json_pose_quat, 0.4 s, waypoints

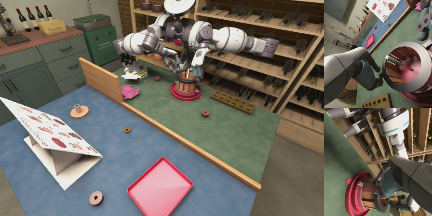R 564 266 139, 3 60 -80, -99 12 5, 11, tips 22 36 153, 23 80 155, 9 55 83. L 565 446 145, -2 35 -94, -99 -13 -3, 12, tips 22 -34 153, 23 -81 155, 9 -53 84. Base. Camera 1378 777 660, -58 -45 -67, -62 79 1
{"right": {"position": [0.564, 0.266, 0.139], "rotation": [0.219, -0.623, 0.716, 0.226], "gripper": 0.011, "thumb": [0.022, 0.036, 0.153], "index": [0.023, 0.080, 0.155], "middle": [0.009, 0.055, 0.083]}, "left": {"position": [0.565, 0.446, 0.145], "rotation": [0.128, -0.743, 0.645, 0.124], "gripper": 0.012, "thumb": [0.022, -0.034, 0.153], "index": [0.023, -0.081, 0.155], "middle": [0.009, -0.053, 0.084]}, "base": [0.000, 0.000, 0.000]}

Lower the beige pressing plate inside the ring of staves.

{"right": {"position": [0.547, 0.272, 0.174], "rotation": [0.188, -0.518, 0.808, 0.209], "gripper": 0.023, "thumb": [0.022, 0.028, 0.153], "index": [0.022, 0.087, 0.155], "middle": [0.009, 0.055, 0.090]}, "left": {"position": [0.626, 0.417, 0.185], "gripper": 0.023, "thumb": [0.021, -0.028, 0.153], "index": [0.022, -0.088, 0.155], "middle": [0.009, -0.054, 0.089]}}
